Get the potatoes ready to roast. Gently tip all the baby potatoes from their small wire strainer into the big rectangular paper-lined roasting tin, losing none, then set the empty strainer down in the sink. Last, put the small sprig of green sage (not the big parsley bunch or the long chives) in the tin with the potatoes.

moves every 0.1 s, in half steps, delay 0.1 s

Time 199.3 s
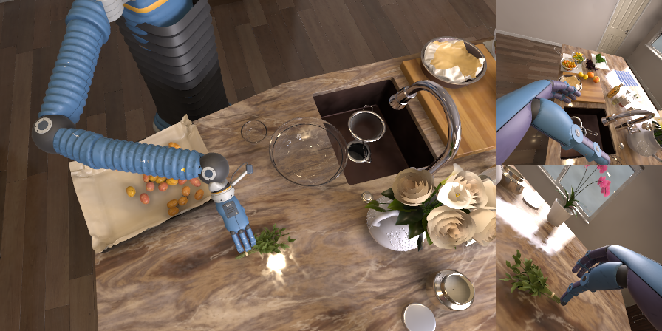C565 R488742309511596475538473412046t515511644i523572642m506572642r490572638e352699374 L578639467518559421415468457116t515527639i523389642m506389642r489388637e555696577

hold
hold
R498496504
R499498502502500501500
R502510496504500502500
R504526491507500503500
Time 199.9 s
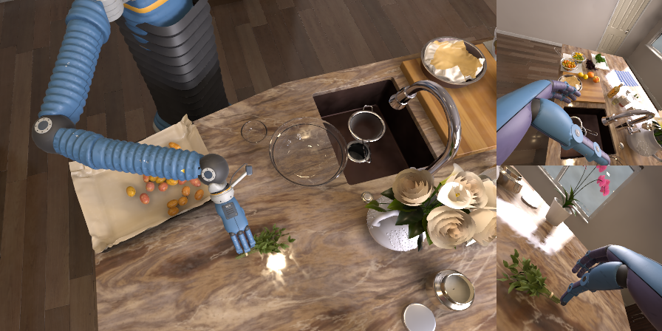C565 R488743308511596475538473411046t515511644i523572642m506572642r490572638e352699374 L578639467518559421415468457116t515527639i523389642m506389642r489388637e555696577

R507546485511500505500
R508556482515500507500
R508560482515500507500
R507554484513500506500
R505544489509500504500e535512501
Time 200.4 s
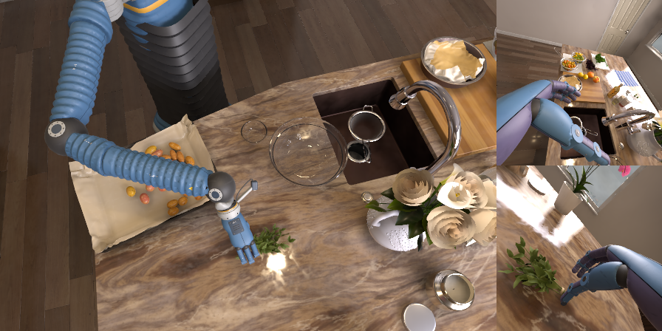C565 R490757304506599487539486409046t515511644i523572642m506572642r490572638e359703374 L578639467518559421415468457116t515527639i523389642m506389642r489388637e555696577

R502536495
R502530496
R500532500500500500500
R502528501
R500522500
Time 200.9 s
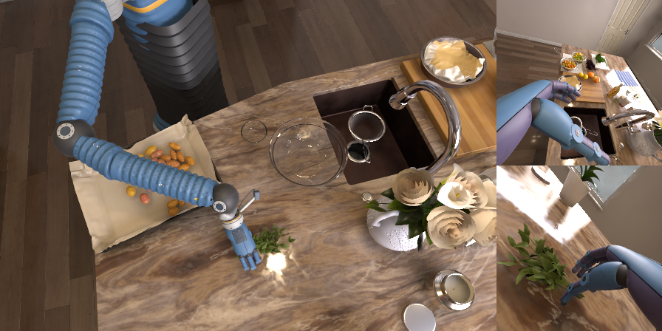C565 R491768302504599490539490409046t515511644i523572642m506572642r490572638e363706374 L578639467518559421415468457116t515527639i523389642m506389642r489388637e555696577

R499512502
R499500502
hold
Rt500502500i500499500m500499500r500498500
Rt500505500i500495500m500495500r500495500
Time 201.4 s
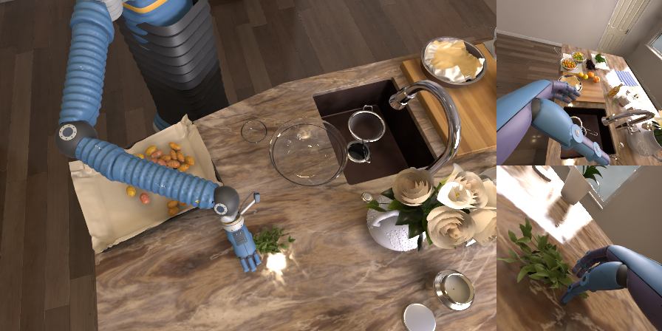C565 R491771302504599490539489409046t515510644i523572642m506572642r490572638e364707375 L578639467518559421415468457116t515527639i523389642m506389642r489388637e555696577

Rr500495500
Rt500505500i500495500m500495500r500495500
Rt500505500i500496500m500495500r500495500
Rt500505500i500496500r500495500
Rt500505500i500496500m500495500r500495500
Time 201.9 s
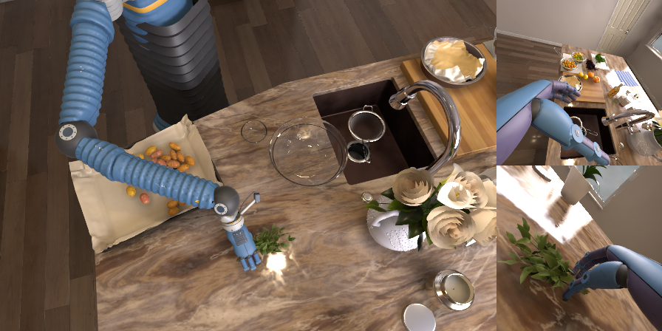C565 R491771302504599490539489409031t515519644i523565642m506565642r490564638e364707375 L578639467518559421415468457116t515527639i523389642m506389642r489388637e555696577

Rt500505500i500495500m500495500r500495500
Rt500499500i500495500r500495500
Rt500498500i500495500m500495500r500495500
Rt500498500i500495500m500495500r500495500
Ri499495500m500495500r500495500
